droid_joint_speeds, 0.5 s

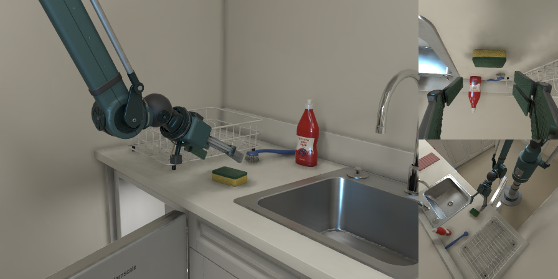R joints -2 36 153 15 34 -18, 975 76 1011, 82 18 -54, -21 98 0, 121. Torso joints 234. Camera 127 -1011 1406, 58 78 -25, 80 -60 0

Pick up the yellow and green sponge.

[-0.02, 0.14, 0.04, -0.02, 0.00, 0.03, 0.26, 0.000]
